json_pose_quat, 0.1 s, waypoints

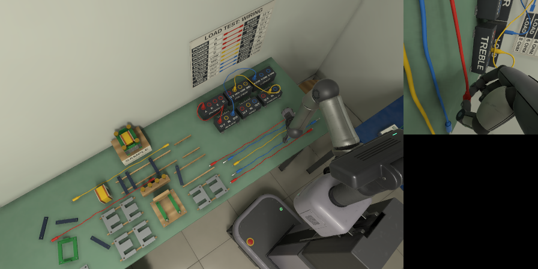R 393 -364 35, -9 -71 -69, 99 -15 3, 2, tips 14 28 90, 16 47 92, 6 37 53, -8 35 48. Base. Camera 224 442 1329, 28 -28 -92, -68 -73 1
{"arm": {"position": [0.393, -0.364, 0.035], "rotation": [0.263, 0.702, 0.595, -0.289], "gripper": 0.002, "thumb": [0.014, 0.028, 0.090], "index": [0.016, 0.047, 0.092], "middle": [0.006, 0.037, 0.053], "ring": [-0.008, 0.035, 0.048]}, "base": [0.000, 0.000, 0.000]}

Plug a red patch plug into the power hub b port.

{"arm": {"position": [0.390, -0.387, 0.045], "gripper": 0.000, "thumb": [0.015, 0.032, 0.089], "index": [0.016, 0.043, 0.090], "middle": [0.006, 0.037, 0.054]}}
